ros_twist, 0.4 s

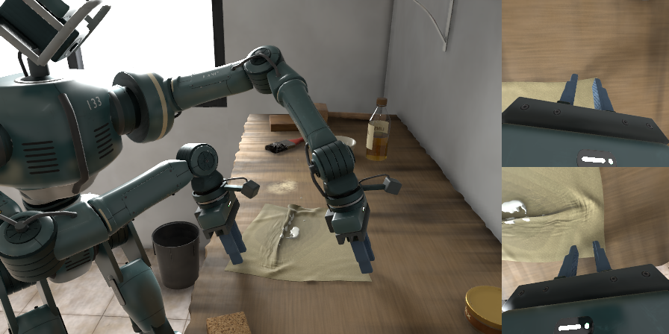R 426 170 922, 27 20 -94, 60 -80 1, 28. L 629 315 928, 33 15 -93, 44 -90 1, 29. Camera 960 -298 1417, -66 63 -40, 70 72 -2

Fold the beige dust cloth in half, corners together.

right_twist: {linear: {x: 0.001, y: -0.002, z: -0.004}, angular: {x: 0.00, y: 0.00, z: 0.00}}
right_gripper: {position: 0.028}
left_twist: {linear: {x: 0.000, y: 0.000, z: 0.000}, angular: {x: 0.00, y: 0.00, z: 0.00}}
left_gripper: {position: 0.029}
